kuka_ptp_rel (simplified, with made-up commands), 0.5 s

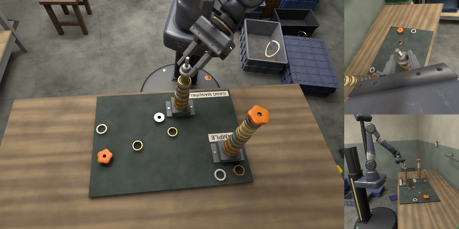R joints -29 13 119 -68 52 -62, 436 20 237, 58 -52 -63, -67 -74 0, 35. Torso joints 510. Base. Camera 820 31 674, -47 -5 -88, -18 98 4

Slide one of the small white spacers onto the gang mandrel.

PTP_REL {A1 -0.08, A2 5.54, A3 1.71, A4 -5.64, A5 -2.32, A6 8.93}
GRIP(23.9)
